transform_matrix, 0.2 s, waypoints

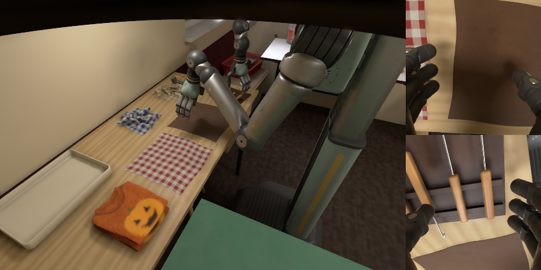R 393 -253 856, 0 -1 -100, -96 29 0, 84, tips 0 -54 145, 23 48 146, 0 48 146, -23 48 146. L 510 92 887, 19 0 -98, 0 -100 0, 84, tips 0 54 145, 23 -48 147, 0 -48 147, -23 -48 147. Base. Camera 92 842 1446, 32 -70 -64, -91 -42 1
right matrix: -0.291 -0.957 -0.001 0.393 -0.957 0.291 -0.006 -0.253 0.006 -0.001 -1.000 0.856; gripper: 0.084; thumb: 0.000 -0.054 0.145; index: 0.023 0.048 0.146; middle: 0.000 0.048 0.146; ring: -0.023 0.048 0.146
left matrix: 0.981 0.001 0.193 0.510 0.001 -1.000 0.000 0.092 0.193 0.001 -0.981 0.887; gripper: 0.084; thumb: 0.000 0.054 0.145; index: 0.023 -0.048 0.147; middle: 0.000 -0.048 0.147; ring: -0.023 -0.048 0.147
base: 0.000 0.000 0.000

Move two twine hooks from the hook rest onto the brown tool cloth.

right matrix: -0.193 -0.981 -0.001 0.393 -0.981 0.193 -0.005 -0.244 0.005 0.000 -1.000 0.856; gripper: 0.078; thumb: 0.000 -0.049 0.145; index: 0.023 0.046 0.146; middle: 0.000 0.046 0.146; ring: -0.023 0.046 0.146
left matrix: 0.981 0.000 0.193 0.512 0.000 -1.000 0.000 0.095 0.193 0.000 -0.981 0.891; gripper: 0.077; thumb: 0.000 0.049 0.145; index: 0.023 -0.046 0.147; middle: 0.000 -0.046 0.147; ring: -0.023 -0.046 0.147
